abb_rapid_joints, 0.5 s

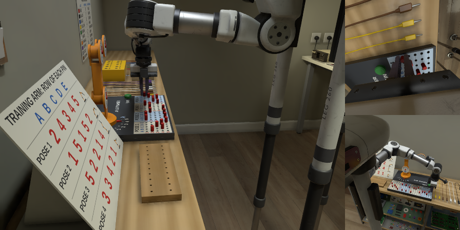R joints 4 97 107 94 84 72 -6, 593 -407 45, 0 -1 -100, -100 0 0, 10. Torso joints 660. Camera 610 815 430, -11 -92 -37, -99 11 1
MoveAbsJ [4.1,96.7,107.0,94.0,84.4,72.3,-6.3], vmax, fine, tool0;
g_MoveTo 9.7;
Set_torso [660.0];

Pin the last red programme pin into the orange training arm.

MoveAbsJ [4.2,96.7,107.2,93.9,84.4,72.4,-6.4], vmax, fine, tool0;
g_MoveTo 22.6;
